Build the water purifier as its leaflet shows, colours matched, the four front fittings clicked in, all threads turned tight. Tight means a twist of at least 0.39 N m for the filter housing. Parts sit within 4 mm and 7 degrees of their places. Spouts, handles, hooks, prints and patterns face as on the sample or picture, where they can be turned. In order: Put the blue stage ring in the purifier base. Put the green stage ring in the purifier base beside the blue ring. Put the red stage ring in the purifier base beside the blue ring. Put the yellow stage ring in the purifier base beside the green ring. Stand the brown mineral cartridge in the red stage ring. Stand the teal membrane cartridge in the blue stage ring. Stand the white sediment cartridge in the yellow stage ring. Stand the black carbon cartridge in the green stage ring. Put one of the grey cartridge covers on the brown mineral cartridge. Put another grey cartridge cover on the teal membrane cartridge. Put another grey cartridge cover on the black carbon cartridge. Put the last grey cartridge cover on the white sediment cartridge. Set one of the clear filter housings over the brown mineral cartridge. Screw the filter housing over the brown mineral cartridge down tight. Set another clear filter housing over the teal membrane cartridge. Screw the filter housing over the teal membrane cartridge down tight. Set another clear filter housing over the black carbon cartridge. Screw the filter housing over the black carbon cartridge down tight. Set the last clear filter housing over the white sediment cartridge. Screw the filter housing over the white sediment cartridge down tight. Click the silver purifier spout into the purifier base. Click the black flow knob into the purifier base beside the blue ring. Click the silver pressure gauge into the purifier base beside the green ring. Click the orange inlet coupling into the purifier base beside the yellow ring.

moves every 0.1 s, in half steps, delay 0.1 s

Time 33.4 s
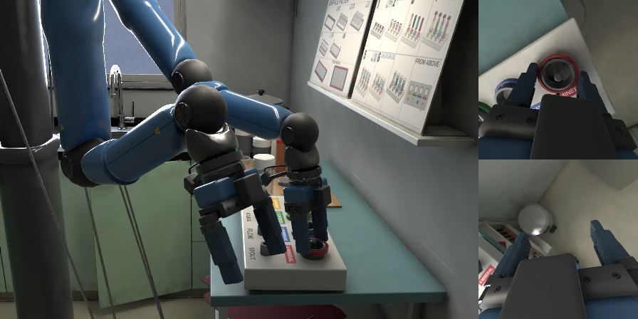C516 R507581385537588470437500422094e428563447 L538606448516598487438500422061e471530508

L498510500
L498510500
L500510500
L500506502
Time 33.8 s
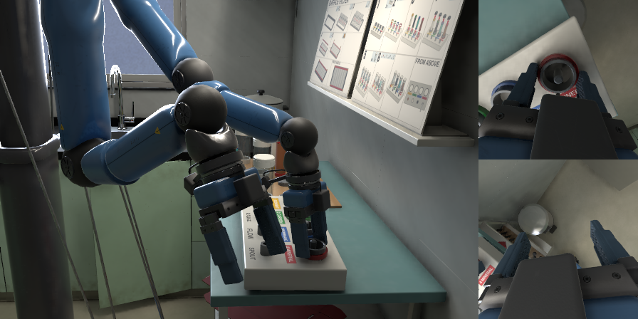C516 R507581385537588470437500422094e428563447 L538608448516598487438500422061e472529508

hold
hold
hold
L500500500500502500510
L500500500500502500507
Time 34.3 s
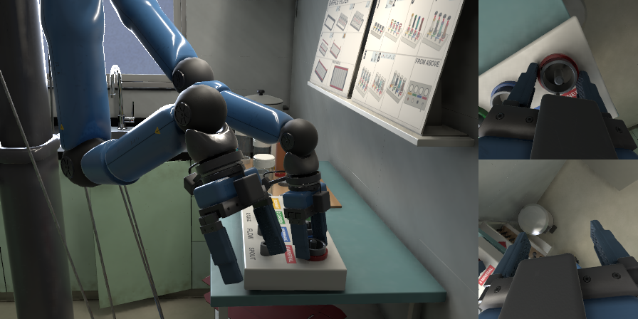C516 R507581385537588470437500422094e428563447 L538609448516598487438500422061e472529508

hold
L500500500
hold
hold
